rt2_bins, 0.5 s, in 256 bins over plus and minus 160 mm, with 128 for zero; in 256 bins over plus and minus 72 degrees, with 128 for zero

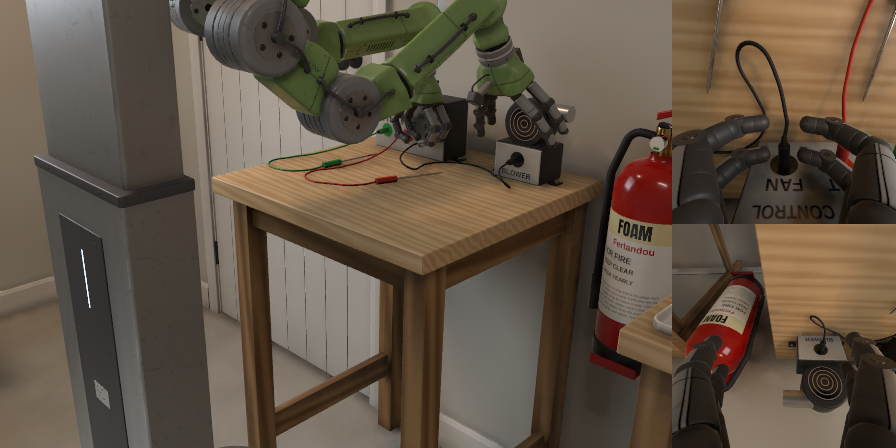R 538 -249 141, 47 -5 -88, 1 100 -6, 126, tips 18 -74 147, 18 74 147, -18 74 147, -18 -74 147. L 619 54 41, 0 0 -100, 1 100 0, 28, tips 18 22 131, 18 -22 131, -18 -21 131, -18 22 131. Base. Camera -568 -978 454, 63 69 -36, 74 -68 -1

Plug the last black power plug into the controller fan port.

0 128 128 128 128 128 128 0 128 128 128 128 128 128 128 128 128 128 128 128 103 163 163 130 117 128 143 128 139 133 128 114 135 128 114 135 128 142 135 128 128 128
